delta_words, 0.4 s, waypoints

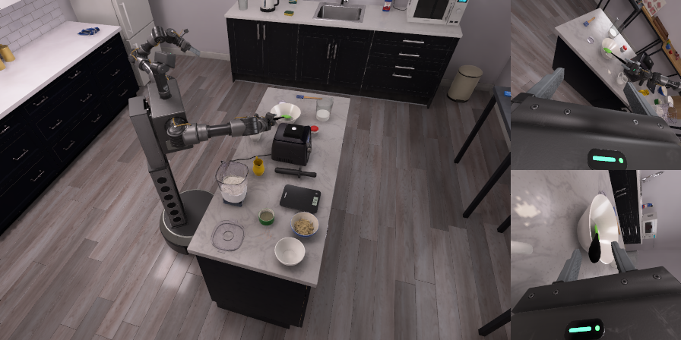R 75 1366 1756, 38 45 81, 27 -89 37, 55. L -435 1030 2093, 82 57 -6, 17 -34 -92, 110. Base. Camera 1490, -3 73 68, 100 4 0

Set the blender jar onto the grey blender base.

R right 12 down 18 away 29 ccw 1 L right 0 B500500500
